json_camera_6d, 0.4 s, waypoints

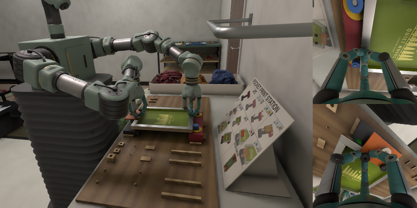R -95 49 961, 6 92 39, 11 -39 91, 23, tips 0 -19 146, 17 11 147, -17 9 147. L 170 45 959, 5 92 39, -91 20 -35, 0, tips 0 4 146, 5 -5 146, -5 -5 146. Base. Camera 521, -6 -92 -39
{"right": {"position": [-0.095, 0.049, 0.961], "rotation": [-0.992, 0.009, 0.127, 0.113, -0.391, 0.913], "gripper": 0.023, "thumb": [0.000, -0.019, 0.146], "index": [0.017, 0.011, 0.147], "middle": [-0.017, 0.009, 0.147]}, "left": {"position": [0.170, 0.045, 0.959], "rotation": [0.403, 0.335, -0.852, -0.914, 0.202, -0.353], "gripper": 0.000, "thumb": [0.000, 0.004, 0.146], "index": [0.005, -0.005, 0.146], "middle": [-0.005, -0.005, 0.146]}, "base": [0.000, 0.000, 0.000]}

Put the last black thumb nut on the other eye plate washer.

{"right": {"position": [-0.095, 0.049, 0.961], "rotation": [-0.604, 0.343, -0.719, -0.795, -0.195, 0.575], "gripper": 0.036, "thumb": [0.000, -0.025, 0.147], "index": [0.023, 0.013, 0.147], "middle": [-0.023, 0.013, 0.146]}, "left": {"position": [0.171, 0.048, 0.961], "rotation": [0.403, 0.337, -0.851, -0.914, 0.203, -0.352], "gripper": 0.023, "thumb": [0.000, -0.016, 0.134], "index": [-0.019, 0.010, 0.127], "middle": [0.019, 0.010, 0.127]}, "base": [0.000, 0.000, 0.000]}
